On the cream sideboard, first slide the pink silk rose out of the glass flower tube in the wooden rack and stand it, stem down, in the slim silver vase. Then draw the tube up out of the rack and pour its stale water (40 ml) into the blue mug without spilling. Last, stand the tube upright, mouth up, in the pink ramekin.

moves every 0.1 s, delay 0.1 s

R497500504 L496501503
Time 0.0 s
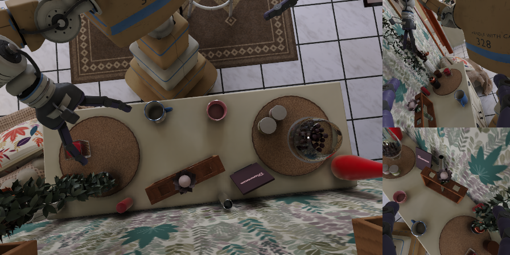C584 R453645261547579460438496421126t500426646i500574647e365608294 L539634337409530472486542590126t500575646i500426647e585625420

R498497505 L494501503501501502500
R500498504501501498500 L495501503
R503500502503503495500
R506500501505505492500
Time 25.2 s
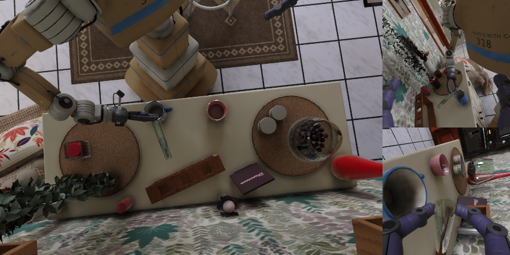C584 R465742284592538498535412468023t500478645i500517646e362683320 L538634337408529472486541590126t500575646i500426647e585625420

hold
hold
hold
hold
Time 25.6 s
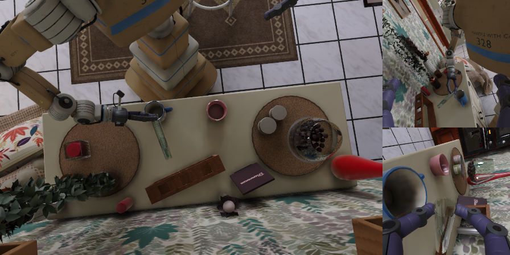C584 R465742284592538498535412468023t500478645i500517646e362683320 L538634337408529472486541590126t500575646i500426647e585625420

hold
hold
hold
hold
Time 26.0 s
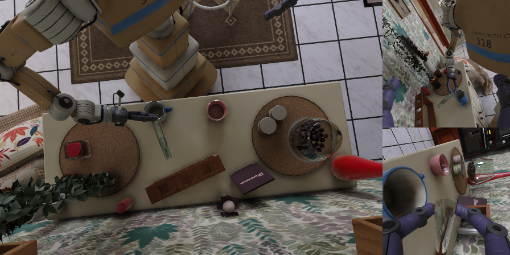C584 R465742284592538498535412468023t500478645i500517646e362683320 L538634337408529472486541590126t500575646i500426647e585625420

hold
hold
hold
hold
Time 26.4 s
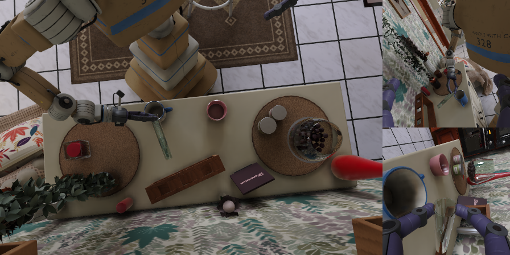C584 R465742284592538498535412468023t500478645i500517646e362683320 L538634337408529472486541590126t500575646i500426647e585625420

hold
hold
hold
R498500502498499500500
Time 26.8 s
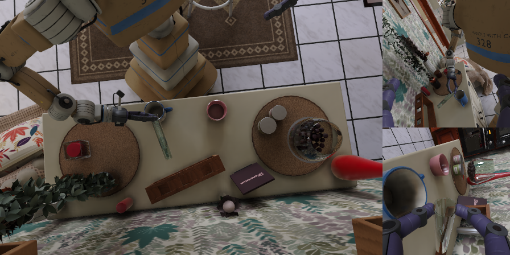C584 R465742284592538498535412468023t500478645i500517646e362683320 L538634337408529472486541590126t500575646i500426647e585625420

R498500502495498500500
R499500503492497500500
R500500504489496500500
R500500504487495500500
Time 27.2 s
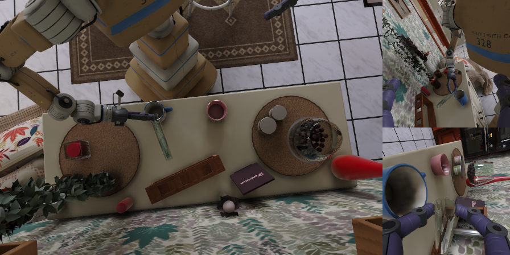C584 R465742284592538498536410477023t500478645i500517646e362682320 L538634337408529472486541590126t500575646i500426647e585625420

R500501504487495500500
R500501504488496500500
R499500504490496500500
R499500503493497500500
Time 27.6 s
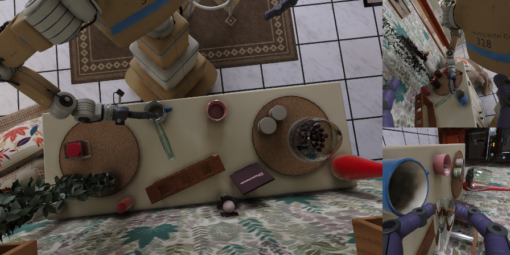C584 R465743285593538497538407495023t500478645i500517646e361682319 L538634337408529472486541590126t500575646i500426647e585625420

R499500502494497500500
R499501502495498500500
R499500503496499500500
R499500503497499500500
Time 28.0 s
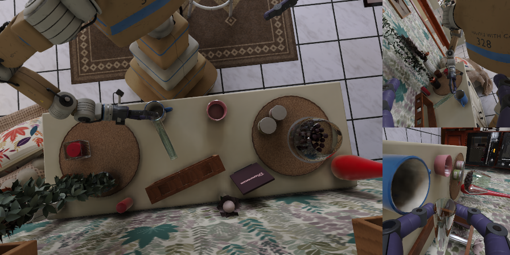C584 R465743286593538498538407504023t500478645i500517646e361681319 L538634337408529472486541590126t500575646i500426647e585625420

R499500503497499500500
R499501502497499500500
R499501503497499500500
R499500503497498499500
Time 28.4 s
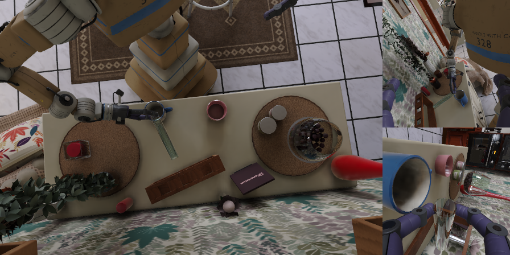C584 R465743286593538497538408508023t500478645i500517646e361681319 L538634337408529472486541590126t500575646i500426647e585625420

R499500503497498499500
R499500502497499500500
R500500502497499500500
R499501502496499500500
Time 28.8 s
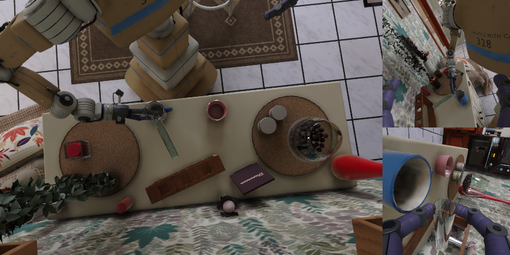C584 R465742286593538498537408512023t500478645i500517646e361681318 L538634337408529472486541590126t500575646i500426647e585625420

R499501503496499500500
R499500503497499500500
R499500502497499500500
R499500502497499500500
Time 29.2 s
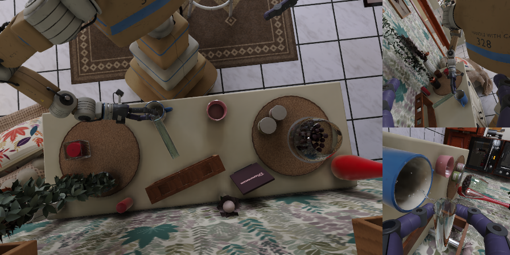C584 R465743286593538498537409517023t500478645i500517646e361681318 L538634337408529472486541590126t500575646i500426647e585625420

R499501502497499500500
R499500503497499500500
R499500503497499500500
R499500503497499500500
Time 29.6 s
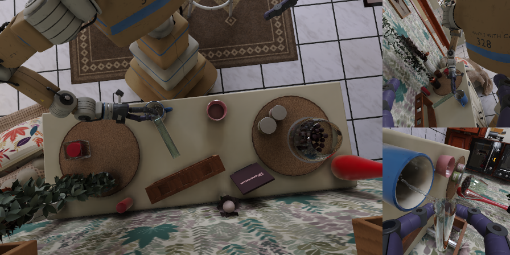C584 R465743287593538498537410521023t500478645i500517646e361681318 L538634337408529472486541590126t500575646i500426647e585625420

R499501502497498500500
R499501502497498500500
R500500502497499499500
R499500503497499499500
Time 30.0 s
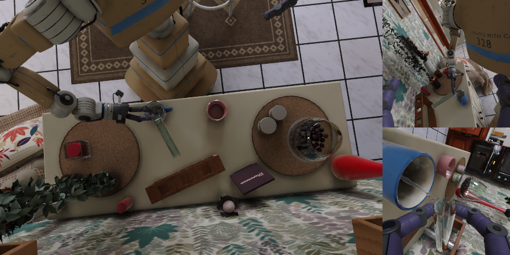C584 R465743287593538498537411526023t500478645i500517646e361681318 L538634337408529472486541590126t500575646i500426647e585625420

R499500503497499500500
R499501503496499500500
R499501502496498500500
R499501502495498500500
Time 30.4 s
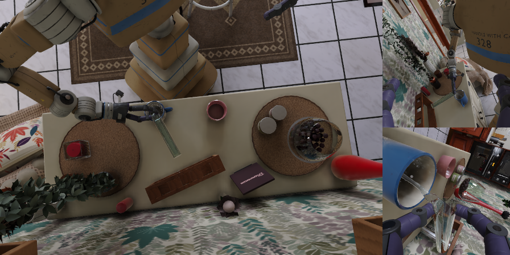C584 R465743287593537498536412531023t500478645i500517646e361681318 L538634337408529472486541590126t500575646i500426647e585625420

R499500503495498500500
R499501504493497500500
R499501504491496500500
R500501503489496500500
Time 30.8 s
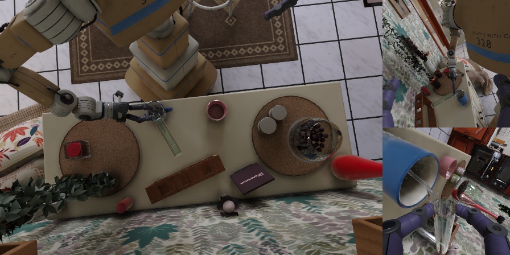C584 R465743288593537498535415540023t500478645i500517646e361680318 L538634337408529472486541590126t500575646i500426647e585625420

R500501504489496501500
R499501504490496501500
R499501504492497500500
R499500503495498499500
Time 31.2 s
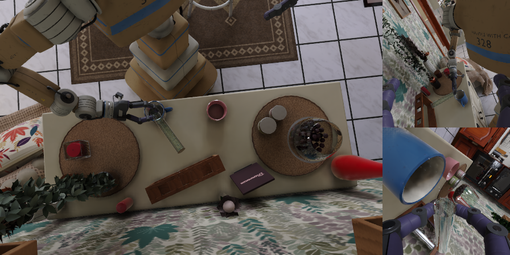C584 R465743288593538498533422554023t500478645i500517646e360680317 L538634337408529472486541590126t500575646i500426647e585625420

R499500502497499500500
R499501502498499500500
hold
hold
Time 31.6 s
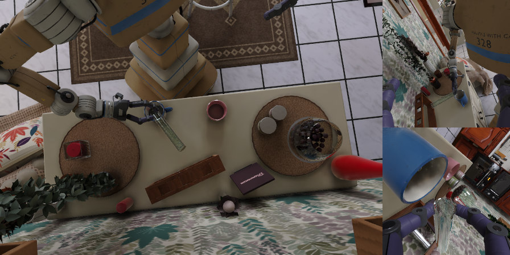C584 R465743288593537498532425557023t500478645i500517646e360680317 L538634337408529472486541590126t500575646i500426647e585625420

hold
hold
R499500502
hold
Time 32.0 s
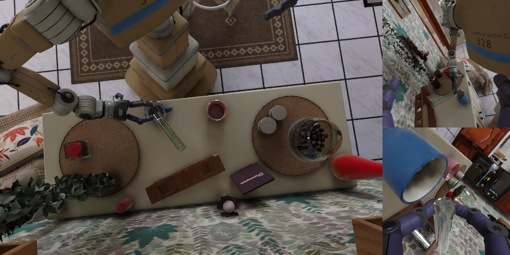C584 R465743288593537498532424557023t500478645i500517646e360680317 L538634337408529472486541590126t500575646i500426647e585625420

hold
hold
hold
hold
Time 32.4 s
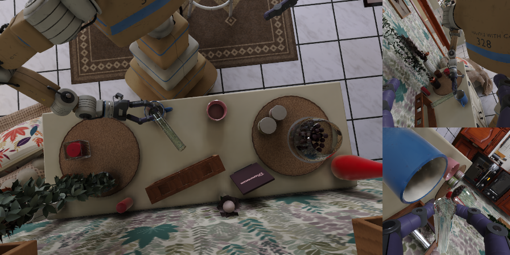C584 R465743288593537498532424557023t500478645i500517646e360680317 L538634337408529472486541590126t500575646i500426647e585625420

hold
hold
hold
R502491502502501500500
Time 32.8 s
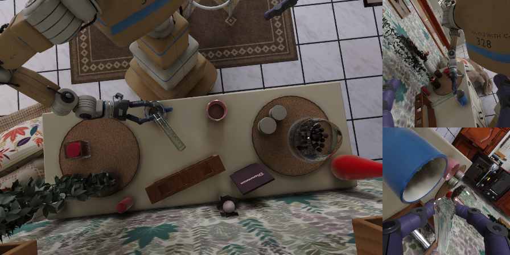C584 R465743288593537498532424557023t500478645i500517646e360680317 L538634337408529472486541590126t500575646i500426647e585625420

R506482502506502500500
R511477503512505499500
R516477504519508499500
R521477504526511498500
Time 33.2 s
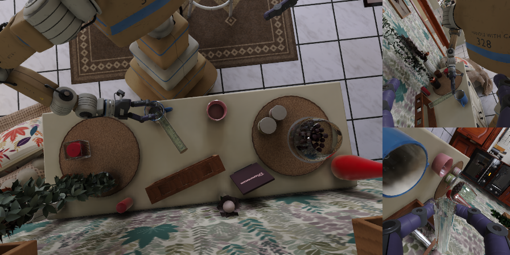C584 R469736289593538498534418546023t500478645i500517646e359678317 L538634337408529472486541590126t500575646i500426647e585625420

R525477504531513498500
R528479505533514498500
R531479506535515499500
R532481506535514499500
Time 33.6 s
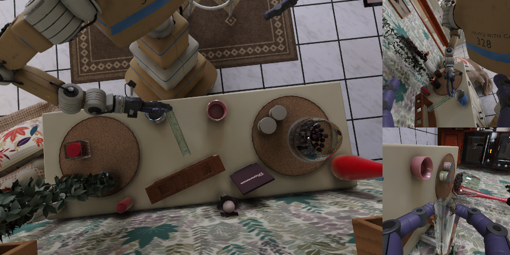C584 R481727290593537497537407499023t500478645i500517646e362683317 L538634337408529472486541590126t500575646i500426647e585625420

R534482506535514498500
R536484506535515498500
R537486506535515498500
R537488506535514498500
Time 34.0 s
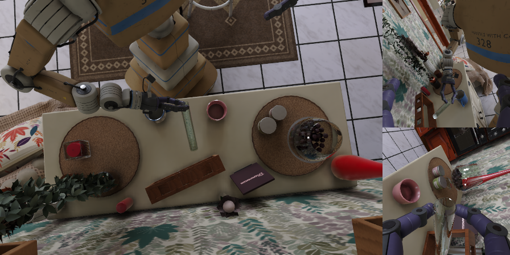C584 R496719291592538496530421447023t500478645i500517646e372692314 L538634337408529472486541590126t500575646i500426647e585625420

R536490506535514499500
R534493506534514499500
R533495505533514499500
R528497505530512499500
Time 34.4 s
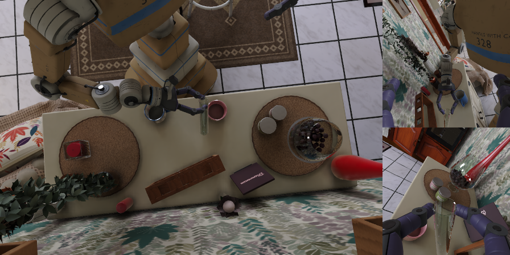C584 R511715293592539496514457411023t500478645i500517646e388702310 L538634337408529472486541590126t500575646i500426647e585625420

R523500505526511499500
R518503504521509499500
R515505503517507499500
R510507503512505499500
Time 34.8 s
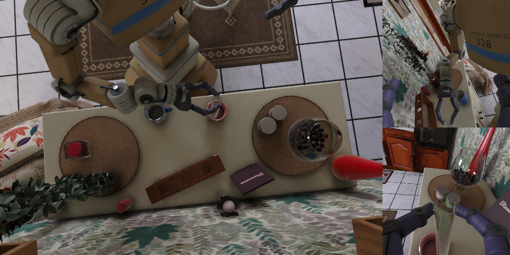C584 R522715294592539496500491400023t500478645i500517646e400707311 L538634337408529472486541590126t500575646i500426647e585625420

R506508503507503499500
R502506502
R499503501
hold
